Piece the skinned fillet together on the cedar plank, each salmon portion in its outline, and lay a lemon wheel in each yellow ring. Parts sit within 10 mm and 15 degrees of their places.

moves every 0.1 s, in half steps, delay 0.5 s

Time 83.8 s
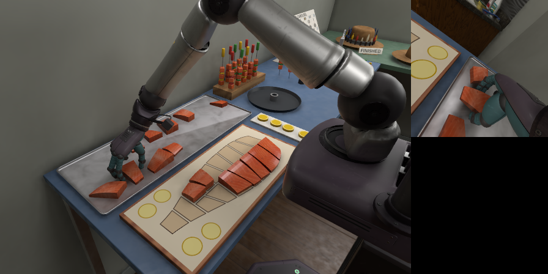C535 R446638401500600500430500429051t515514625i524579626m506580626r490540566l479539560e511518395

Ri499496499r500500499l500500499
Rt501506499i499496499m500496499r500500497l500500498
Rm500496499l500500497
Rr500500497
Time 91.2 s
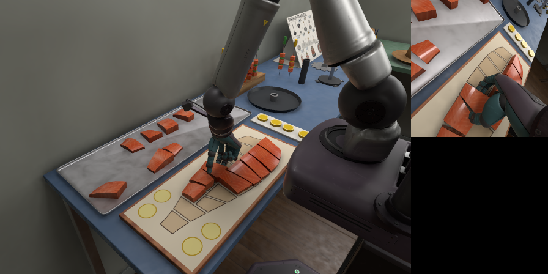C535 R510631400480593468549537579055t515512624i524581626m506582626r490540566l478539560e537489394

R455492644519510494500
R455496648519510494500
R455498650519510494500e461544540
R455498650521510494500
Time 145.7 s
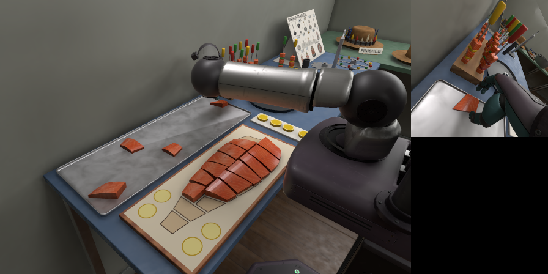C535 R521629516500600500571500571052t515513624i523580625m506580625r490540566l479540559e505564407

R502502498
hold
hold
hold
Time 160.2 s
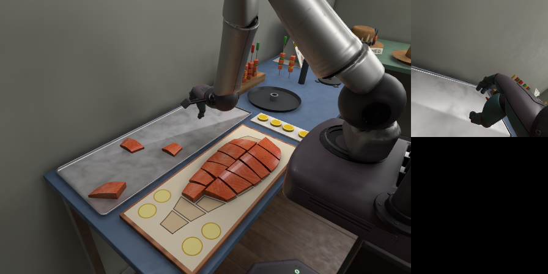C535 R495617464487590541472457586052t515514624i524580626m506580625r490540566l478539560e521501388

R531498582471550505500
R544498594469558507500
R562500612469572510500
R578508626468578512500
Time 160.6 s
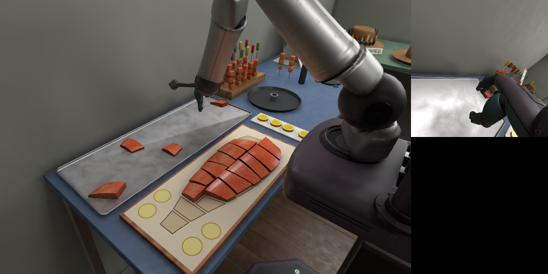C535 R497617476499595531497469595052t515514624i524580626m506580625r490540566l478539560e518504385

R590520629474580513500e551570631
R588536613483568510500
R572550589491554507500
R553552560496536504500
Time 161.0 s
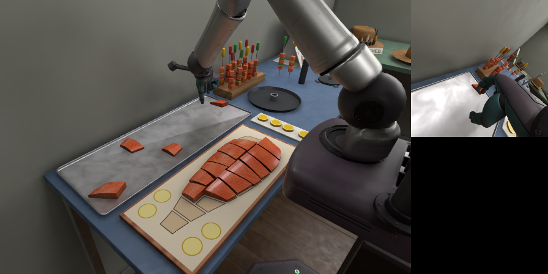C535 R502616490504599516527484595052t515514624i524580626m506580625r490540566l478539560e526503403

R532546536500520502500
R516534516500510500500
hold
hold
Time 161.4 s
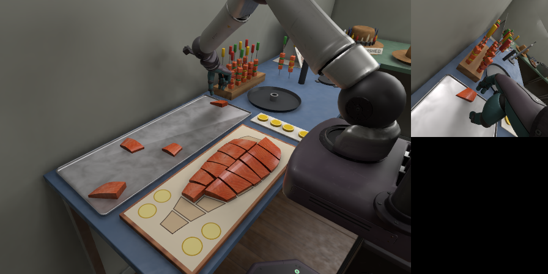C535 R516620510501600501566499575052t515514624i524580626m506580625r490540566l478539560e535512425

hold
hold
hold
hold
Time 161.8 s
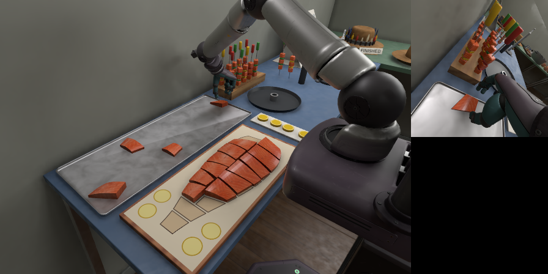C535 R521628517500600500575500566052t515514624i524580626m506580625r490540566l478539560e536522433

hold
R500498498
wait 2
R500520496
R500542496
R500554496
R500548498
R500530498
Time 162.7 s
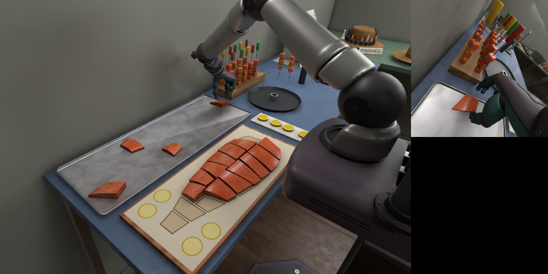C535 R521628517500600500575500566052t515514624i524580626m506580625r490540566l478539560e536523434

R502514500
hold
hold
R500500498
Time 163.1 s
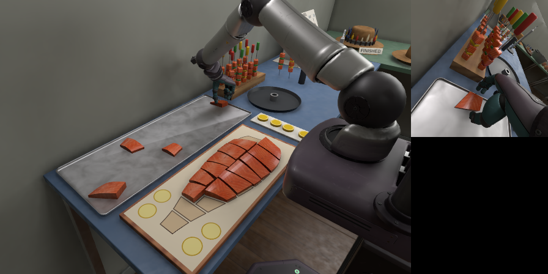C535 R521635516500600500575500566052t515514624i524580626m506580625r490540566l478539560e535527435

hold
Rt500505500i500490500m500489500
Rm500499500
Rt500505501i500494500m500501500
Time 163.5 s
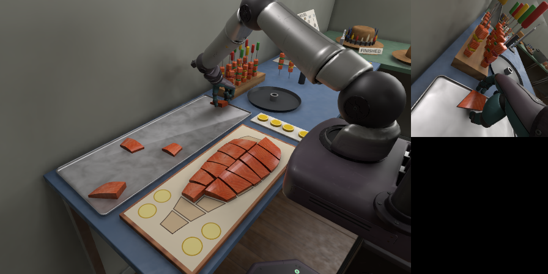C535 R521638516500600500575500566052t515514624i524580626m506580625r490540566l478539560e535530436

Rt500504500i499501499
Rt500504500
Rt500505500
Ri500499500
Rt501502500i500498500m500498500r500500499l501500499
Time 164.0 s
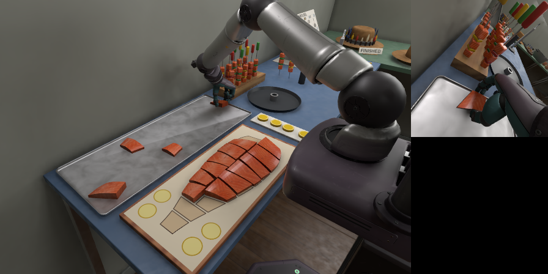C535 R521638517500600500575500566045t515517624i524575626m507578626r490540566l478539560e535530436

Rt501502499i500497500m500497499r500500498l501500498
R502498498t501502499r500500497l501500498
Rr500500497l500500498
Rl500501498
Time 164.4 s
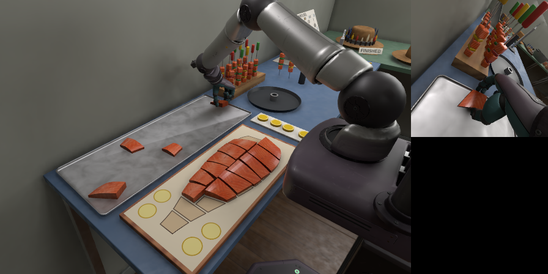C535 R521638516500600500575500566044t514521625i524578625m507581625r490540566l478539560e535530436

Rr500501498
hold
hold
Rt500502500
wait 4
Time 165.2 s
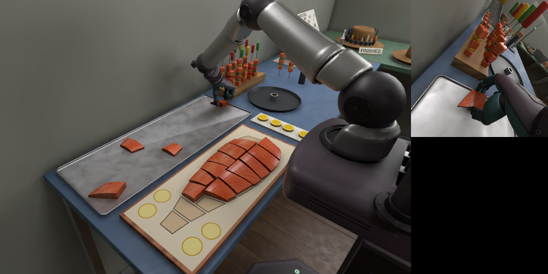C535 R521638516500600500575500566042t515522624i524577625m507580625r490541562l479540556e535530436

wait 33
R500496498
R500484498e495494493
R500464498m500498500
R499444490502494500500
R501428478502486500500i500498500m500498500
R496424449502468498500t500501500
R488428408507444495500i500495500m500496500r500499504l500499504
R484444379511426493500m500496500e485386386
R483464369515422492500m500496500e463408369
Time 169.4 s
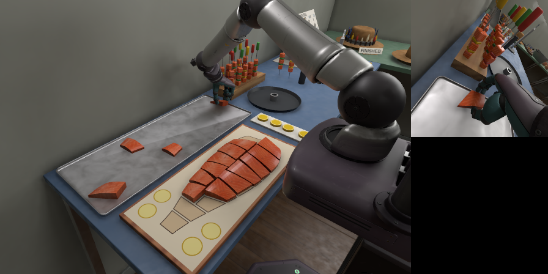C535 R520635516500600500575500566039t515523624i524575625m507578625r490541562l479540556e534528435

R485482371517424492500m500496500e438444356
R488494390515436494500t500502500i500499500m499500500l500500499
R496500413511452495500i500498500m500501500r500501498l500500498
R506506434507468495500t500501500i500499500m500499500r499500500l500500499e476492443
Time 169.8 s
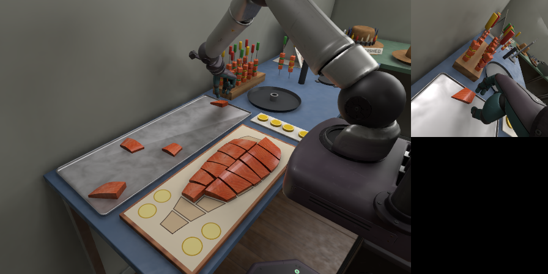C535 R519623507501600503559497581035t515524624i524572625m507575625r491540564l479539558e536514427

R502502450506474497500t500501500i500499500r500500499l500500499e535468508
R499496460508474501500t500498500i500501500r500500501l500500501e564458538
R494494465510472503500r500500501e558464535
R490496461510472503500e545476525
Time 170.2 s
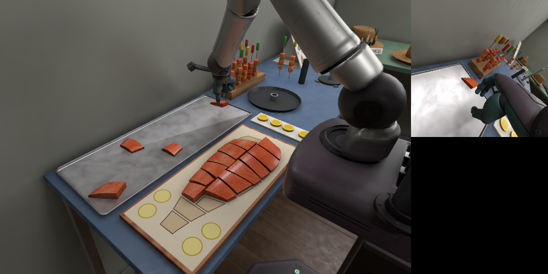C535 R516619488502599514521486597031t515525624i524569625m506572625r491540566l479539559e527502404

R491498459510474501500e537482524
R494500451510470501500e543482529
R495500425516452502500e561482547
R492500394522432504500e564488556
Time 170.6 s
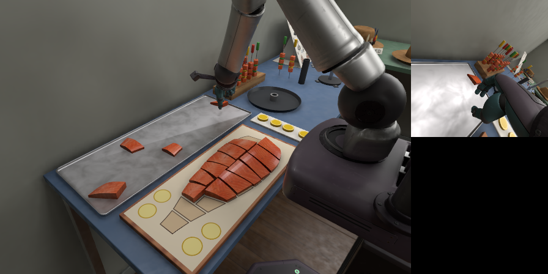C535 R517620480502598518505482598030t515525624i524569625m506570625r490540565l478539559e528499399

R485498365521414508500e554498553
R480498345517402512500
R477498332509396509500
R479500329499392506500
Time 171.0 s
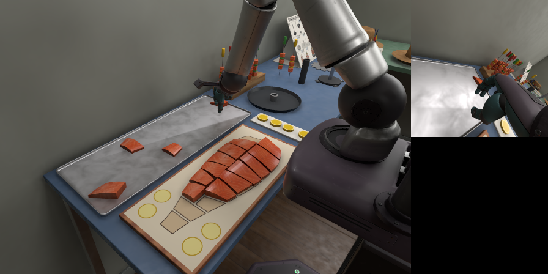C535 R515620472498597524489476596032t515524624i524569625m506570625r490540566l478539559e535495403

R479500331494392497500
R481500335489392487500
R479500334491392477500
R478500336493392469500
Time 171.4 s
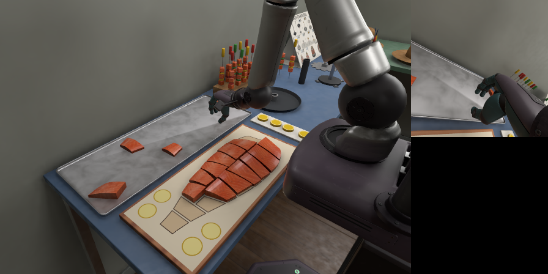C535 R512620451482593530447464577032t515524624i524569625m506570625r490540566l478539559e544494411

R478500336498392464500
R476500338504392462500
R478502340510394465500
R478506344513398471500
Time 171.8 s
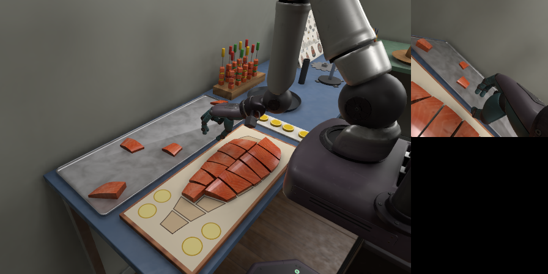C535 R507619423470595512411468533032t515524624i524569625m506570625r490540566l478539559e548493414

R481514363512408481500
R483526385509424489500
R489532418506446497500
R494534449502466498500
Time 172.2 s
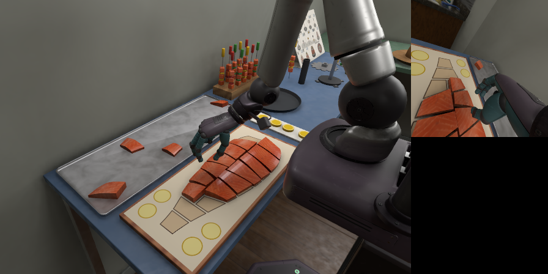C535 R504620394487599496404487475032t515524624i524569625m506570625r490540566l478539559e551486405

R499524476500482500500
hold
hold
R502500500
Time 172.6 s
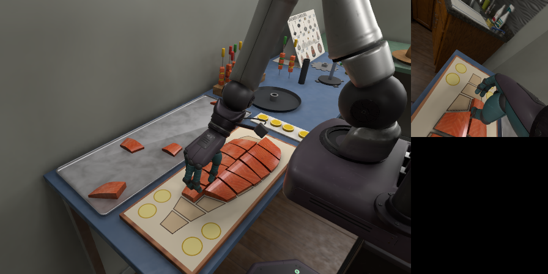C535 R501622372500600500428500431032t515524624i524569625m506570625r490540566l478539559e546486400

R502500500
hold
R502496500t500491500i500509500m500508500
R502484500
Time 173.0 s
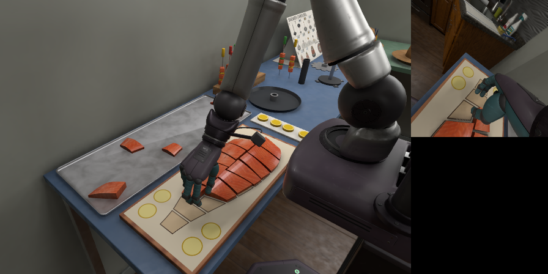C535 R501626367500600500436500423032t515524624i524569625m506570625r490540566l478539559e540491400

R502476500
R502478500
hold
hold
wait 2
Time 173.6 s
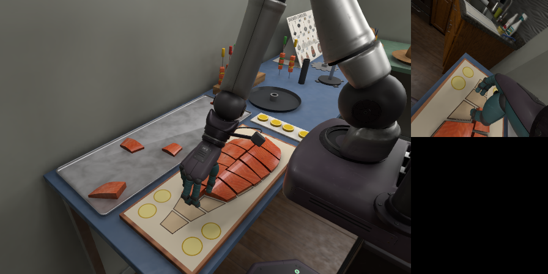C535 R500626367500600500436500423044t515517624i524576625m506576625r490540566l478539559e540490400

hold
R504498500
hold
R506498501
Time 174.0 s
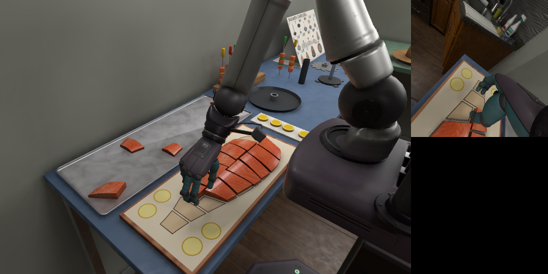C535 R500623367500600500436500423049t515515624i524578625m506578625r490540566l478539559e542488399

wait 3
R505486513500506500500t500499500i500502500m500502500
R507474529500518502500
R511470562498538504500
R518472593495558506500
R522482625493578511500
R526490644490590519500
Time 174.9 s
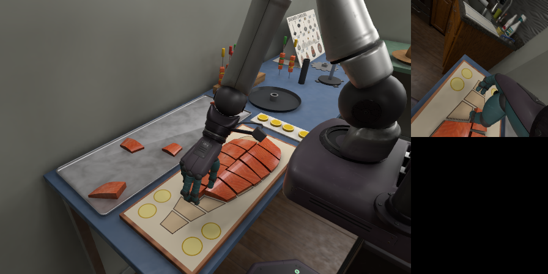C535 R501623367500600500436500423049t515515624i524578625m506578625r490540566l478539559e542488398

R529496654491596527500
R530500658494598532500
R530500658498598534500
R532500657504600533500e484536554
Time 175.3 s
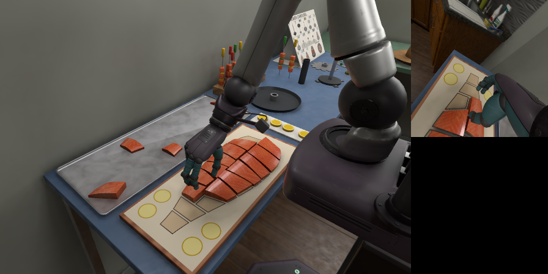C535 R502619378498600499420497440052t515514624i524580625m506580625r490540566l478539559e549484398

R532500657509600529500e474538547
R531502654511600523500
R527502654510600515500
R523500654507600507500
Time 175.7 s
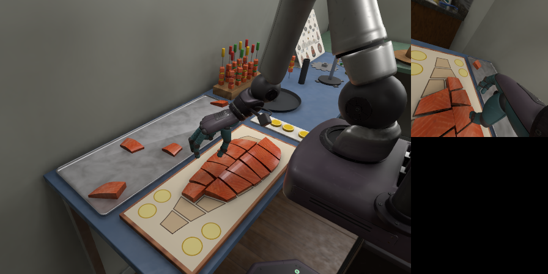C535 R505618402482598497402482490052t515514624i524580625m506580625r490540566l478539559e554485405

R521498653502600500500
R519498651494598495500
R516496643487594492500
R513496636481590494500e455500455
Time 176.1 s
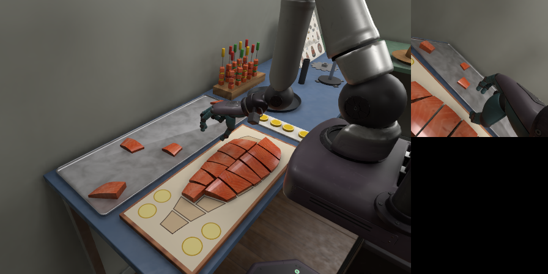C535 R509618429470594515417466543052t515514624i524580625m506580625r490540566l478539559e552491414

R507496618478578496500e447508456
R501496597478564499500e444516463
R499494582480554502500e447520474
R499494576482548502500e462524496
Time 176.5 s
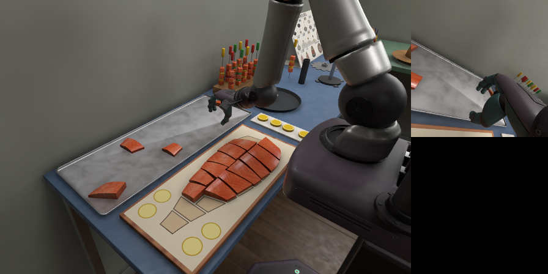C535 R514618456484594530453466581052t515514624i524580625m506580625r490540566l478539559e547492413

R501496583483550504500e492524533
R505500593481556506500e531530580
R512502604479564506500e552540607
R519510615479572508500
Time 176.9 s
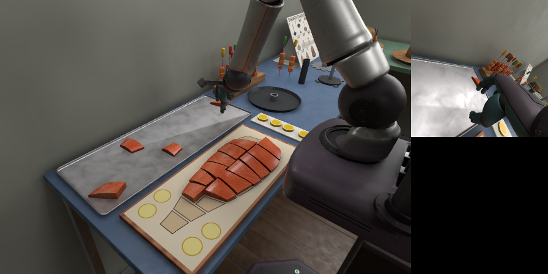C535 R517618476499597522492478597052t515514624i524580625m506580625r490540566l478539559e540493406

R520522621481578510500
R519534613485574508500
R517544597489562507500
R512544568496544504500
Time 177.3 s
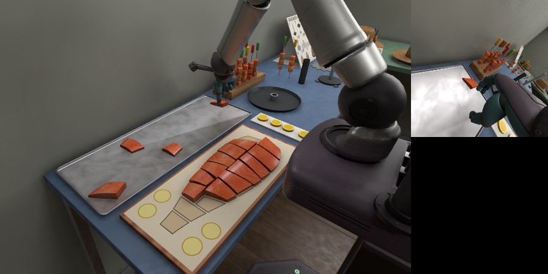C535 R517618490502599513522487597052t515514624i524580625m506580625r490540566l478539559e538497410

R508540539498526502500
R504526519500514502500
R503514506
R502504502502502500500
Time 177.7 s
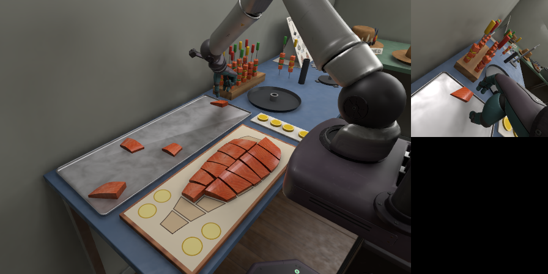C535 R520622510501600502561498579052t515514624i524580625m506580625r490540566l478539559e544509429

hold
hold
hold
hold
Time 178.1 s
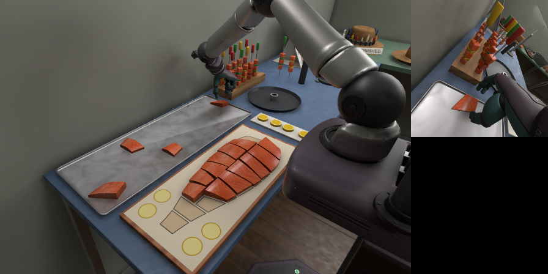C535 R521628517500600499573500569052t515514624i524580625m506580625r490540566l478539559e543522437

hold
R500498496
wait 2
R500498498
hold
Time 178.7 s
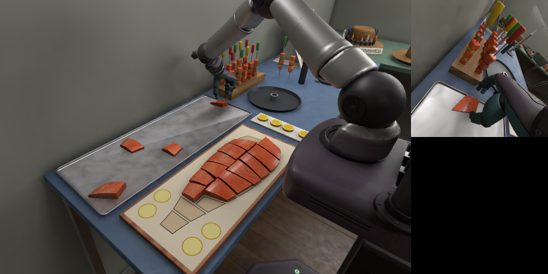C535 R521629517500600500573500568052t515514624i524580625m506580625r490540566l478539559e543523437

hold
R500522498
R500542496
R500554496
R500548498
R502530498
R502514498
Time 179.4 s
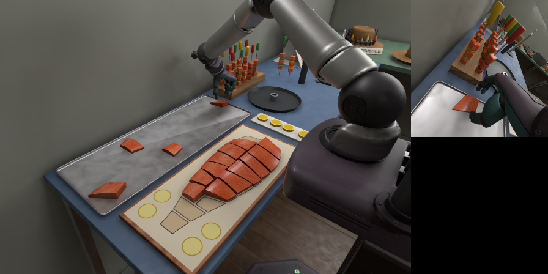C535 R521629517500600500573500568052t515514624i524580625m506580625r490540566l478539559e543523437

hold
hold
hold
Rt500505500i500494500m500495500
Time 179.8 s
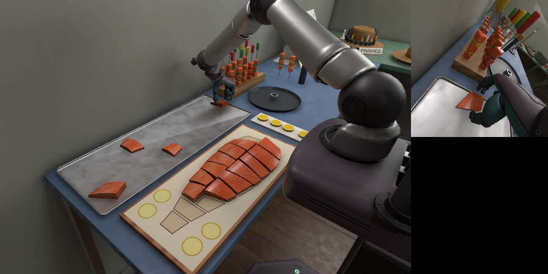C535 R521636516500600500573500568052t515514624i524580625m506580625r490540566l478539559e541527439

Ri500490500m500490500
Rt500505500i500495500m500494501
Rt500504500i500501500m500502500
hold
Rt500504500
